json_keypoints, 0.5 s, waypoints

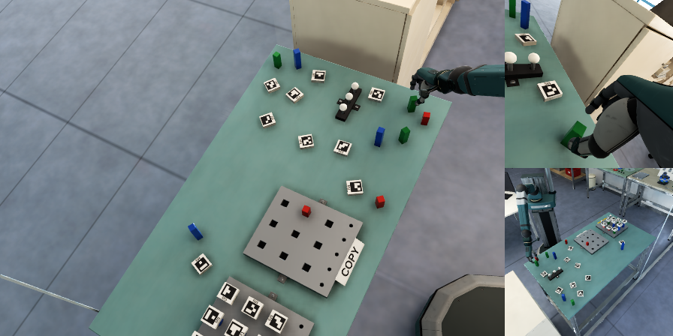R 763 9 92, 7 22 -97, 95 -31 0, 30, tips 16 16 124, 15 77 125, 7 44 74. Base. Camera 120 678 1322, 47 -7 -88, -40 -90 -15
{"arm": {"points": [755.0, -17.3, 208.9, 739.7, 16.6, 92.2, 786.7, 1.0, 92.0], "thumb": [15.5, 15.8, 124.2], "index": [15.4, 76.9, 125.2], "middle": [6.5, 43.8, 74.2]}, "base": [0.0, 0.0, 0.000]}

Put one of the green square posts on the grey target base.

{"arm": {"points": [755.3, -18.9, 189.9, 743.3, 13.6, 73.0, 784.3, 0.0, 73.0], "thumb": [15.6, 21.8, 124.2], "index": [15.4, 71.2, 125.2], "middle": [6.5, 43.5, 73.6]}}
